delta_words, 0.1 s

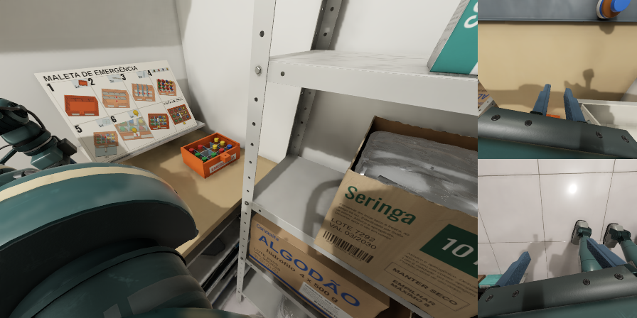R 115 837 -395, 0 100 0, -89 0 46, 110. L -449 339 385, 22 96 18, -62 0 78, 27. Base. Head 46 35. Camera 1315, 0 58 82, 100 0 0

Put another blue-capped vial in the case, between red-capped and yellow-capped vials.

R right 0 tipaway 0 L left 23 up 1 near 15 tipaway 0 B500500500 E499500
